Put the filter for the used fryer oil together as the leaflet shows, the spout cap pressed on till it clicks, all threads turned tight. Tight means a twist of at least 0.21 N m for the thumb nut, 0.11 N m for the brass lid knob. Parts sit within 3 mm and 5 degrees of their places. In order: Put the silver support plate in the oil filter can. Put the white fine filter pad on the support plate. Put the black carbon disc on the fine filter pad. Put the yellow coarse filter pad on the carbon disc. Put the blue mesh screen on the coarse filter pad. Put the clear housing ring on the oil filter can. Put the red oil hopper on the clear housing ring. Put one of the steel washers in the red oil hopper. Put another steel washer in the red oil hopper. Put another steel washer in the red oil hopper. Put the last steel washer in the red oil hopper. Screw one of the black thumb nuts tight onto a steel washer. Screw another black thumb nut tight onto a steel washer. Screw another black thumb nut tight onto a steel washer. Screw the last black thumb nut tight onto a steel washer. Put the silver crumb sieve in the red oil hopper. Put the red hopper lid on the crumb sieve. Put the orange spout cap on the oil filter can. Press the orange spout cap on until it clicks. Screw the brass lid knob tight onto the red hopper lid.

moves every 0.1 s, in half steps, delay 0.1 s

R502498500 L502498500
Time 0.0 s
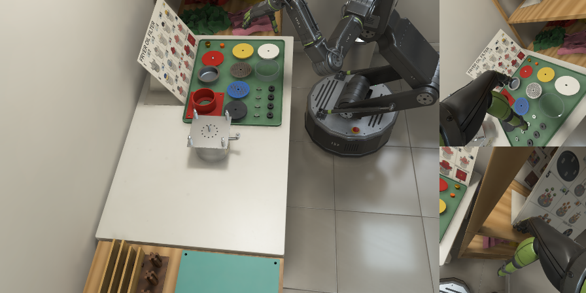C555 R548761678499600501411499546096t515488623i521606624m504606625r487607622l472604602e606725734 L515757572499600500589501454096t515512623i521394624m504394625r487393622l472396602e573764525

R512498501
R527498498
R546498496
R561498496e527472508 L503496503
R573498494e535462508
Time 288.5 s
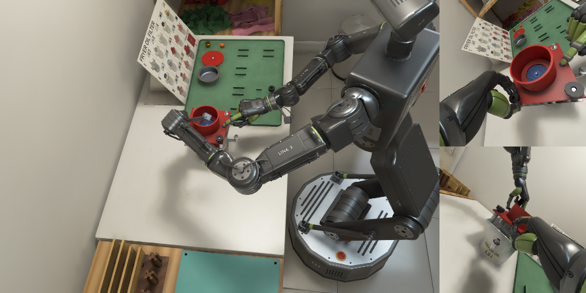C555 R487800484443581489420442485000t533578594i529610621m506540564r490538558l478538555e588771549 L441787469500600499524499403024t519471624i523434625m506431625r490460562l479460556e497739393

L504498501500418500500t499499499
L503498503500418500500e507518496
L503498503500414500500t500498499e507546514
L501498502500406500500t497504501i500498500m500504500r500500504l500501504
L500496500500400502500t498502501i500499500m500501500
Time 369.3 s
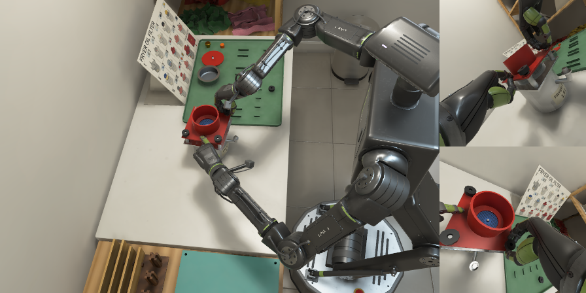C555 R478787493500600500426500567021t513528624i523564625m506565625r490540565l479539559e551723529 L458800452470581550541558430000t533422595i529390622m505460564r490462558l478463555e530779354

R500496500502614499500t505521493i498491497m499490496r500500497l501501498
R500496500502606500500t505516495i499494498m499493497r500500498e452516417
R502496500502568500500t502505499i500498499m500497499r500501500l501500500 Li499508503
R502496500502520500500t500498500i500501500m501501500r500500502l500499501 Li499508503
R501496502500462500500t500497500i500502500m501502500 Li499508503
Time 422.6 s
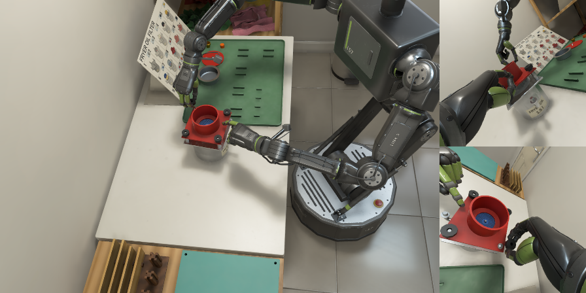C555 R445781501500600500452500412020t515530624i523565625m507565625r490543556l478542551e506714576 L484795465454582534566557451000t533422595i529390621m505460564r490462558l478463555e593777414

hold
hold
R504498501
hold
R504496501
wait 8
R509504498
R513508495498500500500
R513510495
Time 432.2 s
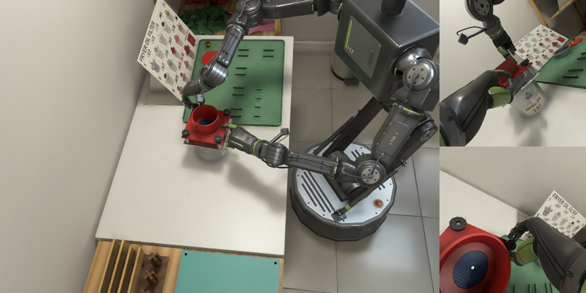C555 R448787500500600500408499540027t513526624i524568625m506569625r491540561l478539555e505730559 L483800467453581535565559452000t533422595i529390621m505460564r490462558l478463555e593778417

R500500498r499500502l500500502
Rt501499500l500500503
Rr499500502
Rr500500502
Rt501500500m500501500r500500502l501500502 Li499509503
R502498500500496500500r500500502
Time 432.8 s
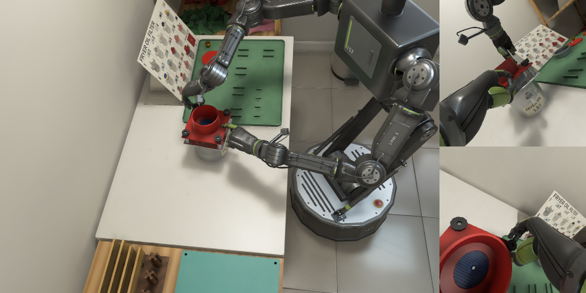C555 R448787499500600500408499540028t514525624i524568625m506568625r490540564l478539558e505730559 L483800466453581535565559452000t533422595i529390621m505460564r490462558l478463555e593778417

R504496501498462500500i500501500e500492535
R504496501498420500500
R503496505498398500500r500500501
R503498505498396500500e512492571
R503496503498404500500
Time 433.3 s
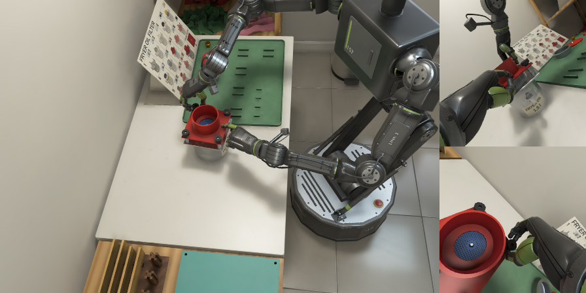C555 R448787500501600500402501482029t515525625i524569625m506569625r490540566l479539559e506729572 L483800467453581535565559452000t533422595i529390621m505460564r490462558l478463555e593778417

R502496499498416501500e507488532
R500498498498424501500t500505500i500496500m500495500
R500494500498430501500
R500496502500432500500t500505500i500496500m500495500
R500496502500440500500t500499500i500496501m500499500
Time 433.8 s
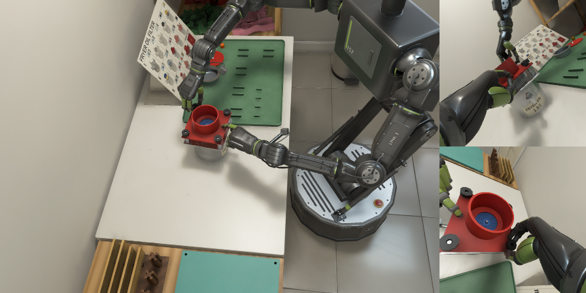C555 R448787500500600500440500420023t515528625i524566625m506566626r490540566l479539559e508728580 L483800467453581535565559452000t533422595i529390621m505460564r490462558l478463555e593778417

R502498499500488500500t500509497i499497499m500496498r500500499l500500499
R503498497500538502500t500518494i499493497m500492496r500500497l500500497
R504498499500564502500t501520494i499494497 Li499508503
R504496499500572500500t502515496i499495499m500494498r500500497e500504500
R503496497500576500500t503517495i499493498m500492497r500500497l501501498e501536486
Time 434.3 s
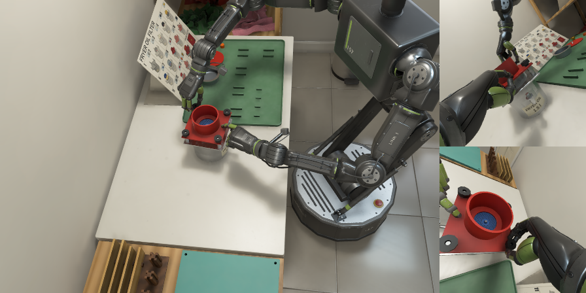C555 R448787500500600500429500430020t514530624i524565625m506564625r490540563l479539557e508727580 L483800467453581535565559452000t533422595i529390621m505460564r490462558l478463555e593778417

R501496496502582500500t503519494i498491498m500490497l501501498
R501498496502592500500t503519494r500500497l501501498
R501498496502602500500t502512497i499495499m500494498r500500499l500500499
R500498498502606500500t500503499i500499499m500499499r500500501l500500501
R500498498502580500500t500499500i500502500m500502500
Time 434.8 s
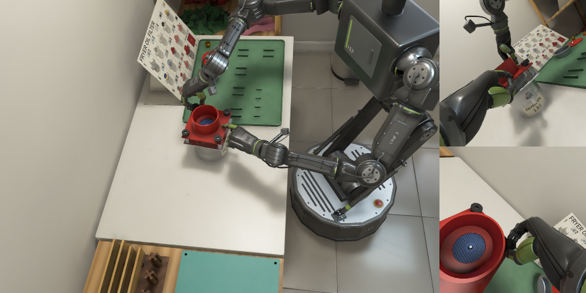C555 R448787500500600500400500507020t514529624i523564625m506564625r490540560l479540554e506733571 L483800466453581535565559452000t533422595i529390622m505460564r490462558l478463555e593778417

R502498499500502500500t500498500i500504500m500504500
R504498499500430500500 Li499508502
R505498503500400500500i500501500e509488576
R503498503500398500500
R501498502498406500500e508486545
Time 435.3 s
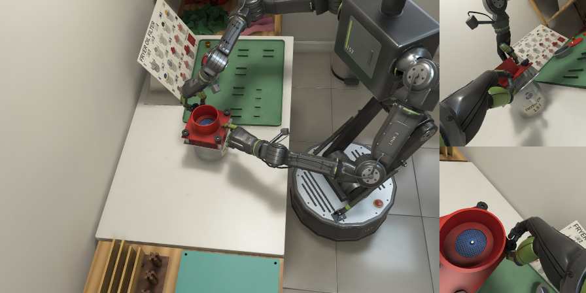C555 R448787500500600501403500477026t514526624i523567625m506568625r490540562l479540556e507734573 L483800467453581535565559452000t533422595i529390621m505460564r490462558l478463555e593778417

R500496500498414500500t501499500i500501500r500500501l500499501
R500496500498422500500t501505500i500497500m500495500r500500504l500499504
R502498499498426500500
R500496500498428500500t500501500
R500496498500466502500t500505499i500499500m500499499 Li499508503
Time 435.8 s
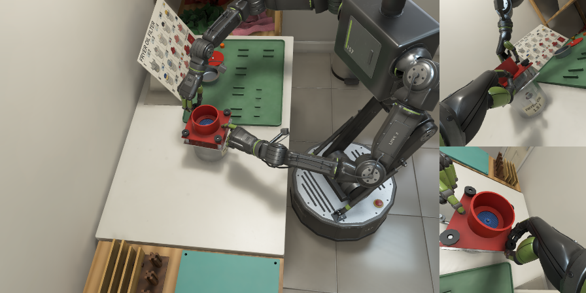C555 R448787500500600500446500416023t516528625i524566625m506565625r490540565l479539559e508732580 L483800467453581535565559452000t533422595i529390621m505460564r490462558l478463555e592778417

R504498499500524502500t500514496i499495499m500495498r500501498l500500498
R506498499502560500500t501523493i499492498m500493497r500500497l501500497
R505498497502574500500t502521493e502514499
R503498497500580500500t503519494i499490497m500491496r500500497l501501497e504542484
R501498496500586500500t504518495m500491497r500500497
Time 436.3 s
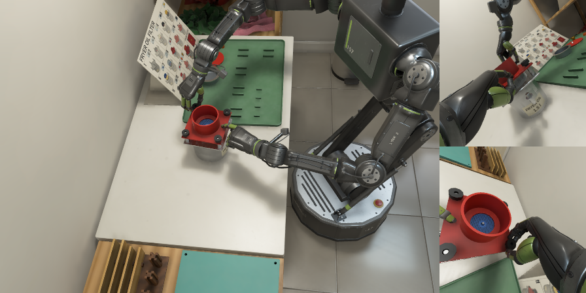C555 R448787500500600500420500439020t513530624i524565625m506564625r490540563l479539557e509733580 L483800467453581535565559452000t533422595i529390621m505460564r490462558l478463555e593778417

R501498496502596500500t504517495i499491498l500500498
R501498496502604500500t503511497i499495499m499495498l500500499
R501498496502606500500t500503499i500499500m500499500r500500501l500500501
R500498498502580500500t500499500i500502500m500502500
R502498499502502500500t500498500i500505500m500504500
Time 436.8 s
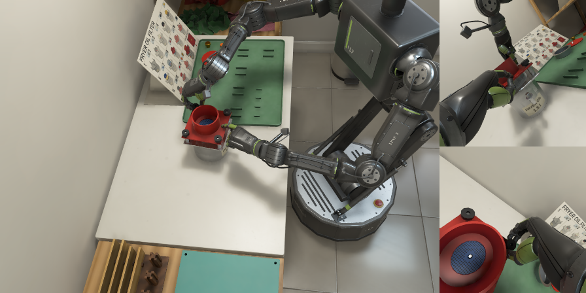C555 R448787500500600499403500525021t512528624i524565625m506564625r491540561l479540555e507740566 L483800466453581535565559452000t533422595i529390621m505460564r490462558l478463555e592778417

R502498499502430500500
R503498503500398500500i500502500m500502500e509488576
R503498505500396500500
R501496502498406500500e508484547
R502498499498414500500t501501500m500499500r500500503l500499502 Li499508502
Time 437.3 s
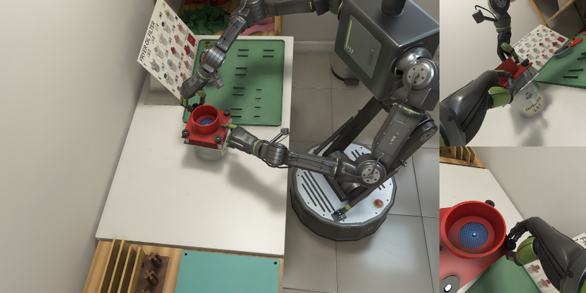C555 R448787500500600501409500459027t513526624i524568625m506568625r491540562l479540556e509738576 L483800467453581535565559452000t533422595i529390621m505460564r490462558l478463555e593778417

R502496500498420500500t502505500i500495500m500495500r499500504l500499504e498484510
R500498502498422500500
R500496500498428501500t501501500m500496500
R502496499498474501500t499508498i499497499m500497499
R502498499500534500500t500518494i498493498m500494497r500501498l500500498
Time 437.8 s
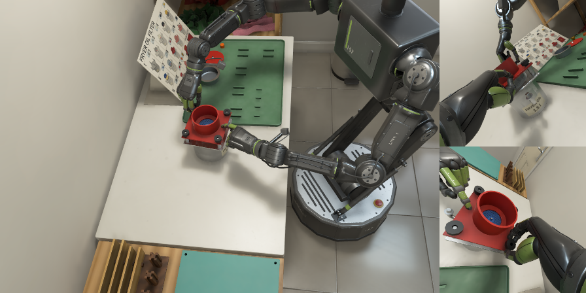C555 R448787500500600500455500411023t516527625i524565626m506564626r490540566l479539560e509736578 L483800467453581535565559452000t533422595i529390621m505460564r490462558l478463555e592778417

R504498499502568500500i499494498r500500497l501500497e506514508
R503496497502582500500t501516496e509542490
R501496496500590500500t502516496i499492498m499492497r500500497l501501497e506548473 Li499508503
R501496496500596500500t503517495r500500497
R501496496502602500500t503517495l500500498
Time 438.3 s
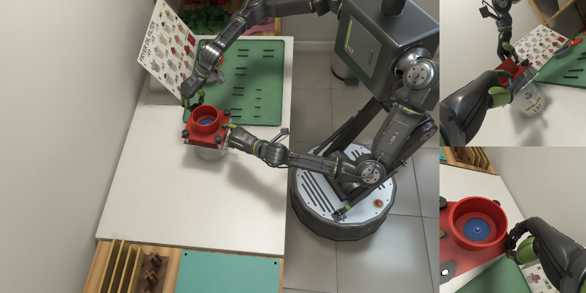C555 R448787500500600500408500460020t514529624i524564625m506564625r490540562l479540556e510742578 L483800467453581535565559452000t533422595i529390621m505460564r490462558l478463555e593778417

R500498498502606500500t501508498i499497499m500497499r500500501l500499500
R500496498502606500500t500499500i500501500m501501500l500500501
R500496498502574500500t500498500i500503500m501503500l500500502
R500496498502532500500t501497500i500504500m500504500
hold
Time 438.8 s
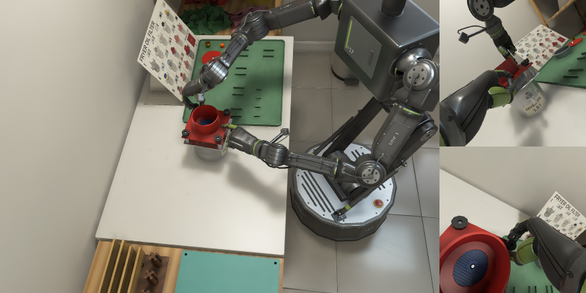C555 R448787499500600499408500539025t513526625i524566625m507567625r490540562l478539556e509746559 L483800466453581535565559452000t533422595i529390621m505460564r490462558l478463555e592778417

R503498503502500500500i500501500
Rr500500501l501500501
Rr500500502l501500502
R502500500500468498500t501500500i500501500r500500502
R504498501500424498500r500500502l500500502e502492570
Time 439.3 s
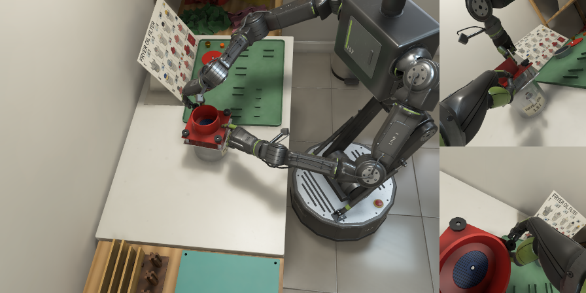C555 R448787499500600500407500537028t514525624i524568625m506569625r490540564l479539558e509746558 L483800466453581535565559452000t533422595i529390621m505460564r490462558l478463555e593778417

R503498503500400500500r500500502
R503496503498396500500
R502496500498400500500 Li499509503
R500496498498408501500e503478540
R500498498498414500500t500506500i500496500m500495500
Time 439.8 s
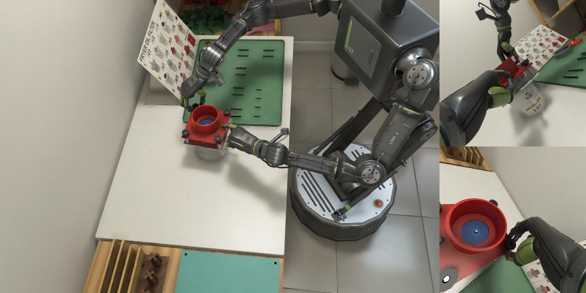C555 R448787500500600501413501451029t515525624i524569625m506569625r490540566l479539559e510744576 L483800467453581535565559452000t533422595i529390621m505460564r490462558l478463555e593778417

R500496500498420500500e495482503
R500496500498422500500i500496500m500495500
R500496500498456501500t500501500m500499500
R502498499498520501500t499510497i499497499m500496498r500500499l500500499e503512503
R502498500500566500500t500519494i499494498m500493497r500500497l501500497e511530507
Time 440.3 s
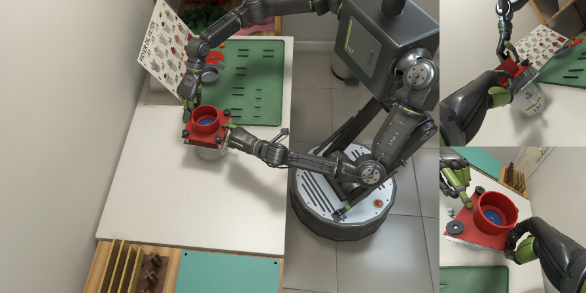C555 R448787500500600500452500412023t516527625i524565625m506565626r490540566l478539559e509740577 L483800466453581535565559452000t533422595i529390622m505460564r490462558l478463555e593778417

R502498499502588500500t501520494i499493498m500492497e515550489 Li499508502
R502496499502596500500i499492498m500490496r500500497e509546469
R500496498500604500500t502517495r500500497l501500498
R500498498501606502500t501514496i499494498m499491497l500500498
R500496500501606502500t501506498i499498499m499497499r500501500l500500499
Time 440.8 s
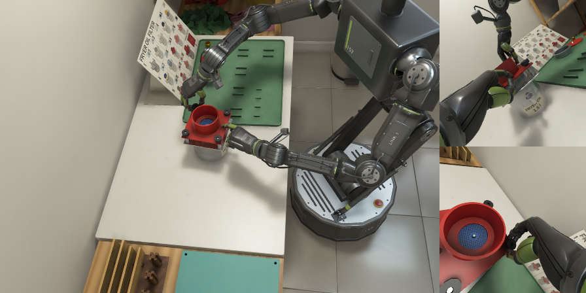C555 R448787500501600499402500480020t515530624i524564625m507565625r490540562l479539556e512750573 L483800466453581535565559452000t533422595i529390621m505460564r490462558l478463555e592778417

R500496500502602500500t500500499i500501500m500501500r500500502l500500501
R502496500502534500500t500498500i500504500m500503500
R502496500502450500500t500498500i500504500m500504500e500492543
R503498505500406498500
R503498505500394500500t500499500i500501500 Li498509503
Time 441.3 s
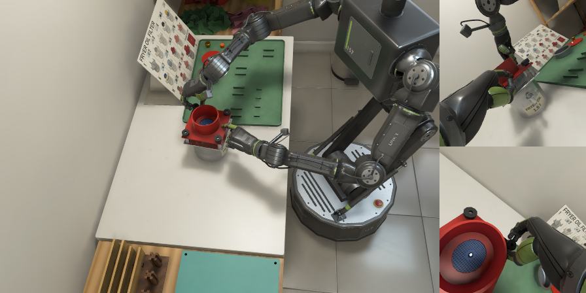C555 R448787500500600500400500504027t515526624i524567625m506569625r490540563l479539556e511751564 L483801466453581535565559452000t533422595i529390621m505460564r490462558l478463555e592778417

R502498500498396500500t500499500
R503498497498402500500r500500501l500500502e501478539 Li499509503
R501498496498406500500t500505500i500497501m500495500r500500503l500500503e493468521
R500496498498410500500
R500494500498426501500i500496500m500495500 Li499508503
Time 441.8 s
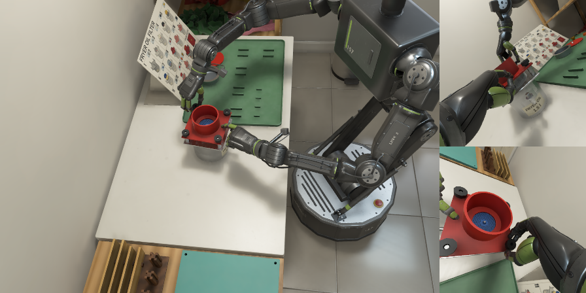C555 R448788500500600501436501423025t515527624i524567625m506567625r490540565l479539559e511746577 L483800467453581535565559452000t533422595i529390621m505460564r490462558l478463555e592778417

R502496499498486501500t500503499i500498499m500499499e501508494
R503498497498548500500t500512496i499495498m500495497r500501498l500500499e512530501
R504496499500582500500t501520493i499492497m500492496r500500497l501500497e519554488
R502496499500598502500t503520494i498491498m500492497e517552471
R500496498500606502500t504520494m500491497r500500497
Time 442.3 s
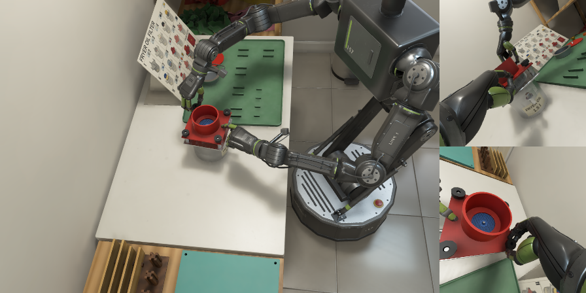C555 R448788500501600500421501439019t514530624i524565625m506565625r490540564l479539557e513751576 L483800467453581535565559452000t533422595i528390621m505460564r490462558l478463555e593778417

R500496498502606500500t504520493i498490497r500500497l500500498
R500496498502606500500t501511497i499495498m500495498r500500499l500500499 Li500508503
R500496498501608502500t499500500i501500500m500501500r500500502l500500501
R500496498501560502500t499498500i500503500m500503500r500500502
R500496500502474500500t500498500m500503500 Li499508502
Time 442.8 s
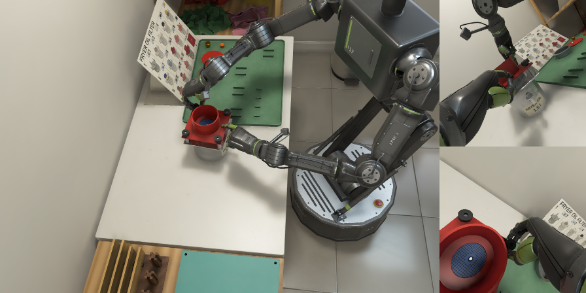C555 R448788500500600499404500529022t513529624i524565625m506566625r490540563l479539556e514757559 L483800466453581535565559452000t533422595i529390622m505460564r490462558l478463555e593778417

R502496500500414500500
R503498505500396500500e502488581
R501498502500394500500
R502496500500396500500 Li499508503
R500496498498400500500t501505500i500496500m500496500r500500503l500500503e490468526
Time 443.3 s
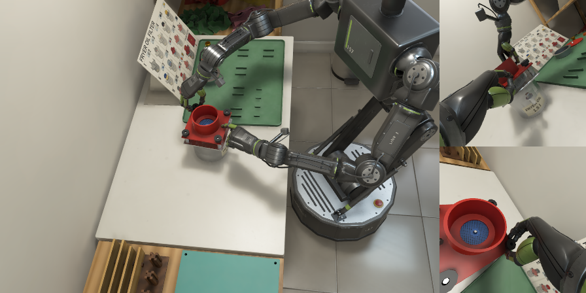C555 R448788500500600501412501453026t514527624i524568625m506568625r490540563l479539557e514755572 L483800467453581535565559452000t533422595i529390621m505460564r490462558l478463555e593778417

R500496498498406500500
R500496500498424501500t501500500
R500498498498488501500t500505499i499498500m500499500e503516486
R502498499500556500500t500515495i499494498m500496498r500501498l500500498e522550485
R504498499500592500500t502525492i498491497m500492496r500500497e526560475
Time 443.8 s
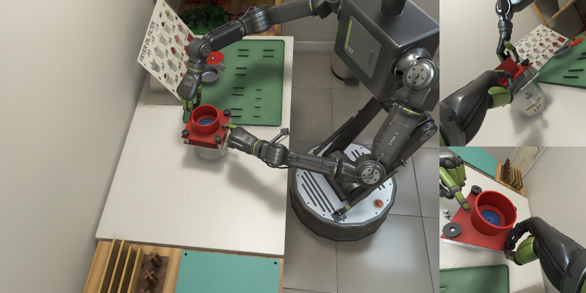C555 R448787500500600500449500414023t515527625i524565625m506564625r490540566l479539560e513751573 L483800466453581535565559452000t533422595i529390621m505460564r490462558l478463555e593778417

R502498499500606500500t503522493l501500497
R502496499500608500500t504521494m499491497r500500497l501501497 Li499508502
R500496498501608502500t504517495m499492498l501500498
R500496498501606502500t502507498i500496499m500497499r500500499l500500501
R500496498501606502500t500499500i500501500m501501500r500500502
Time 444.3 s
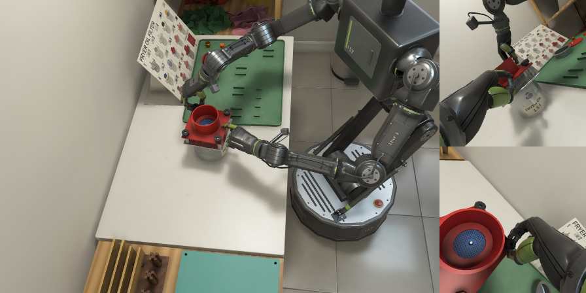C555 R448788500500600500400500499020t513530624i523565625m506564625r491540562l479540556e516761563 L483800466453581535565559452000t533422595i529390621m505460564r490462558l478463555e592778417

R500496498502572500500t500498500i500503500m501503500
R500496498502530500500m500503500l500500501
Rt501499500
hold
hold
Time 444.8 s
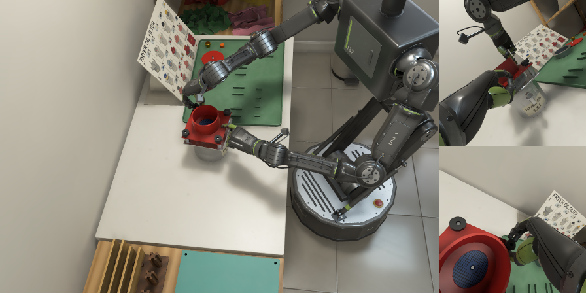C555 R448787500500600500408500540026t512526624i523568625m507567625r491540564l479540558e516761550 L483800466453581535565559452000t533422595i529390621m505460564r490462558l478463555e592778417

R502498500t501501499
hold
R501498502
Li499508503
hold
Rt501502500
Li499509503
R502498500500484500500
R502498500500444500500
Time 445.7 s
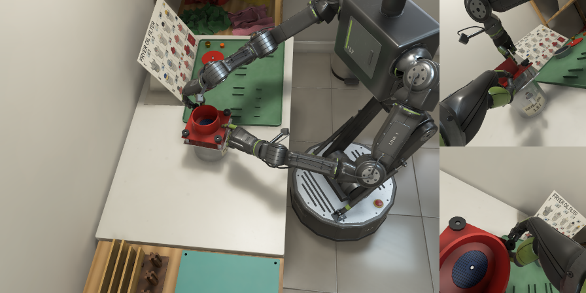C555 R448787500500600500408500539026t513526624i523568625m506567625r491540564l479540558e516761550 L483800466453581535565559452000t533422595i529390621m505460564r490462558l478463555e593778417

R502498500500408500500
R501498502498396500500
R501496502498394500500
R501496502498394500500t499501500
R500496500498396500500t501498501i500496501m500496501r499500502l500500502e488468534
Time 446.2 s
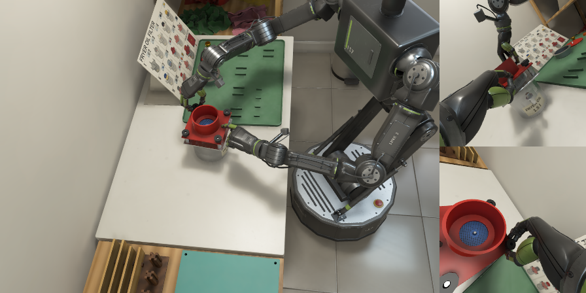C555 R448788500500600501411501455025t514527624i523568625m506567625r491540564l479540558e517761567 L483800467453581535565559452000t533422595i529390621m505460564r490462558l478463555e593778417

R498496500498398501500
R498496500498422501500i500495500m500501500
R503498497498496500500t501507499i500496499m500498499e506520481
R507498497500568500500t502518495i499492497m499494497r500500498l500500498e527554480
R506498501500600500500t503526492i498489496m499488496r500500497l501500497
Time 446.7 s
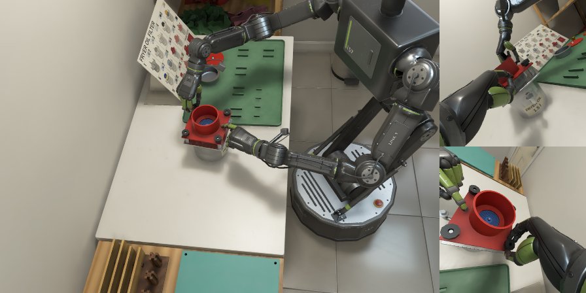C555 R448788500500600501441501419022t514527624i524565626m506565625r490540566l479540560e515757569 L483800466453581535565559452000t533422595i529390621m505460564r490462558l478463555e593778417

R504496499500608502500t504522493i498489496m499490496
R503496497500610502500t504520494i498487496m500490496r500500497l501501497
R501496496500610502500t503513496i499491497m500493497l500500499
R500496498502608500500t501504499i500498500m500498500r500500501l500500501
R500496498502588500500t500499500i500502500m500502500
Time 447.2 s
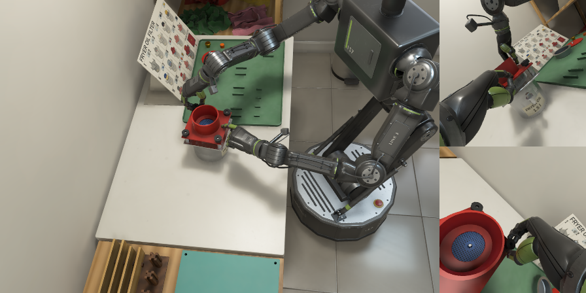C555 R448788500501600500400501505020t514529624i524564625m506563624r490540561l479540556e519765558 L483800466453581535565559452000t533422595i529390621m505460564r490462558l478463555e593778417

R500496498501512502500t500498500i500505500m500504500
R500496498500436502500i500504500
R501496502500400500500
R501496504500394500500
R501496502498394500500
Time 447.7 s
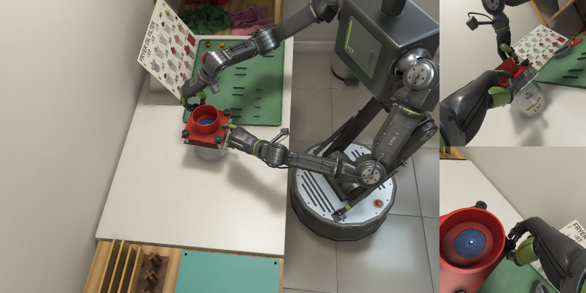C555 R448788500501600501403501477026t513526624i524569625m506567625r490540563l479540558e519765559 L483800466453581535565559452000t533422595i529390621m505460564r490462558l478463555e592778417

R500498500498394500500t502505500i500495500m501496501r500500503l500499502
R498496500498398501500
R498494500496414501500t501504500i500495500m500496500r500500502
R500494500498484500500t500505499i499498499m500498499 Li499508502
R504496499500558500500t500514496i499494498m499495497r500500497l501501498
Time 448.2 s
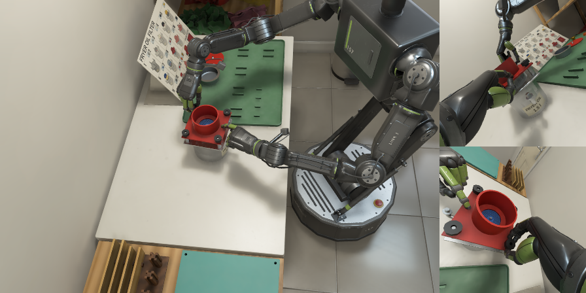C555 R448788500500600500452500412023t516528625i524566626m506564626r490540566l478539560e515759567 L483800466453581535565559452000t533422595i529390621m505460564r490462558l478463555e593778417

R504498499500594502500t500521493i498492497m500492496
R502496499500604502500t501517495i499493498m500494497r500500497l501501497
R502496499500606500500t502517495i499492498m500493497r500500497l501500497
R500496498500606500500t502513496i499494498m500494498l500500498
R500496498502608500500t501505499i499498500m500498500r500500501l500500501
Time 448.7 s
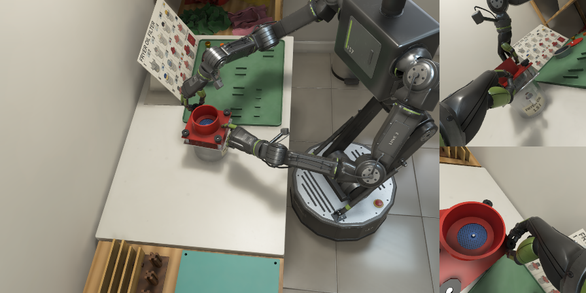C555 R448788500501600500404500472020t513530624i524565625m506564625r490540562l479540556e519765563 L483800467453581535565559452000t533422595i528390621m505460564r490462558l478463555e592778417

R500496500502596500500t501499500i500501500m500501500
R500496500502526500500t501498500i500504500m500503500 Li500508503
R500496500502446500500t501498500i500504500m500503500
R501498502500404500500i500502500e498500578
R503498503500394500500m500501500
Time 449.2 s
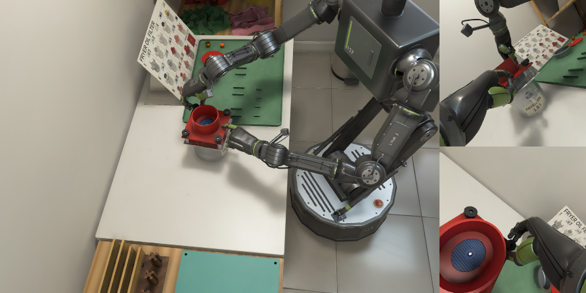C555 R448787500500600500400500502027t514526624i524568625m506567625r490540563l479540557e519765554 L483801466453581535565559452000t533422595i530390621m505460564r490462558l478463555e592778417

R501498502500392500500 Li499509503
R500498500500392500500t501505500i500496500m500495500r500500503l500499502
R500496500498396500500 Li499508503
R500496500498404500500t501505500i500495500
R500496500498466500500t500503499i499498499m500500499
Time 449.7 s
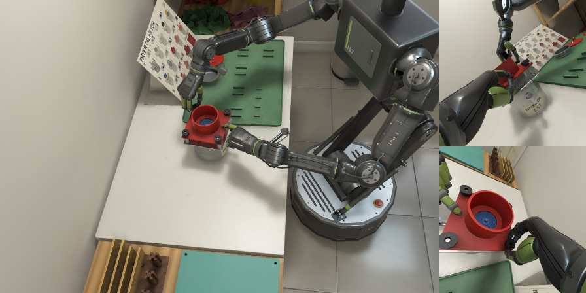C555 R448788500500600501443501418022t515528625i524566626m506564626r490540566l478539559e516760568 L483800466453581535565559452000t533422595i529390622m505460564r490462558l478463555e593778417

R504498499498546500500t500512497i499494498m500496498r500500498l501501499
R506498499500592500500t501517495i498493498m500495498r500500497l501500497
R504496499500604500500t502514496
R503498497500606500500t503514495i499492498m499493497r500500497l501500497 Li499507502
R501498496500606502500t503513496i499492498
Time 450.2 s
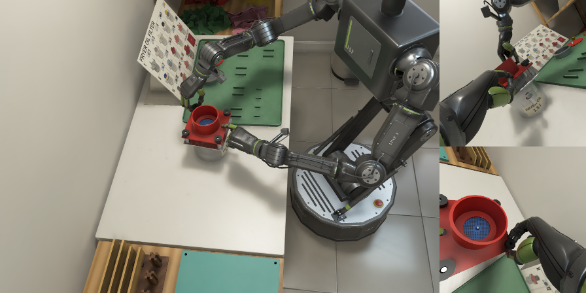C555 R448788500500600500409500459020t513530624i524566625m507564625r490540563l479539557e518762567 L483800466453581535565559452000t533422595i529390622m505460564r490462558l478463555e593778417

R500498498502606500500t501506498i500497499m500497499r500500499l500500499
R500496498502604500500t500501500i500501500m501501501r500500502l500500501 Li499508502
R500496498502574500500t500498500i500504500m501504501r500500502
R502496499502532500500t501498500i500505500m500505500
Ri500503500l500500501
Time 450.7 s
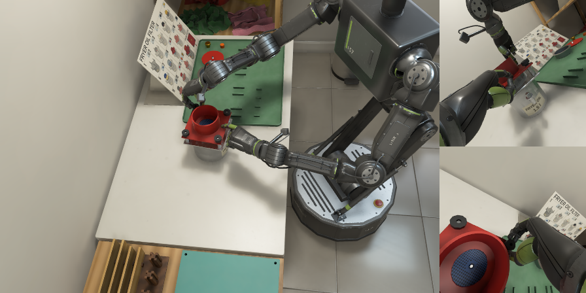C555 R448787500500600500408500539025t511527624i524567625m507566625r490540564l479539556e518764549 L483801466453581535565559452000t533422595i529390621m505460564r490462558l478463555e592778417

hold
hold
R502498500500470500500
R502498499500426500500
R502498500500400500500t501499500 Li499508503
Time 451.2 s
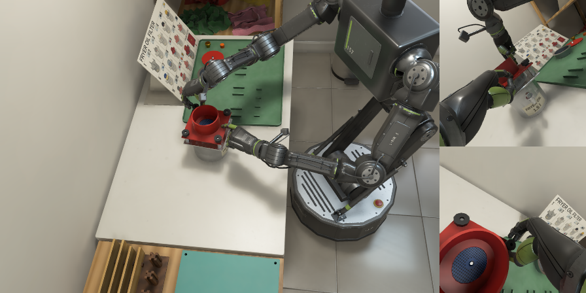C555 R448787500500600500403500524028t513526624i524569625m507569625r490540564l479539557e518764550 L483801466453581535565559452000t533422595i529390621m505460564r490462558l478463555e592778417

R501498502500394500500r500500501l500500501
R501498502498392500500t501499500r500500502l500500502
R500498500498394500500t501502500i500499500m500498500
R500496502498396500500t501504500i500496500m500496500
R500494502498398500500
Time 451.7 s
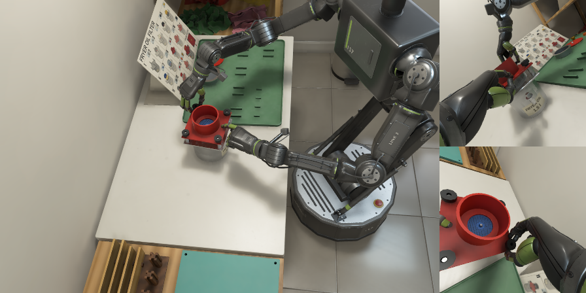C555 R448788500500600501426501432027t514526624i524569625m507568625r490540566l478539559e518762567 L483800466453581535565559452000t533422595i529390621m505460564r490462558l478463555e593778417

R500494500498452501500t501503500i500496500m500496500e489488485
R502496499498532500500t500503500i500501500m500496500
R504500499500586500500t501509498i499496499m500497499r500500499e522536495
R504498499500602502500t503519494i498491497m499492496r500500497l501500497
R505498497500606502500t504524491i498487496m499489495
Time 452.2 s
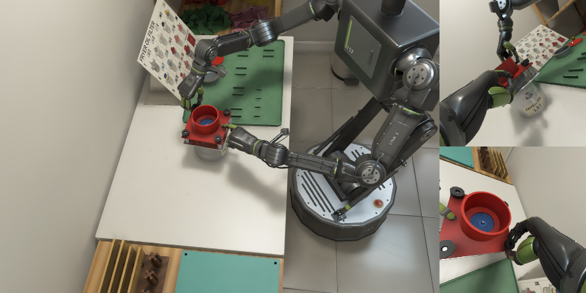C555 R448788500500600500421500439021t514529624i524566625m507564625r490540565l479539559e518762567 L483800466453581535565559452000t533422595i529390621m505460564r490462558l478463555e593778417

R503498497500608500500t504521493i499489497m499490496r500500497
R501498496500608500500t502510497i499495498m500495498r500500499l500500501
R501498496502608500500t500499500i500501500m501501500r500500502
R501496496502558500500t500498500i500503500m501503500r500500502 Li499509503
R501496496501474502500t501498500i500504500m500504500l500500501
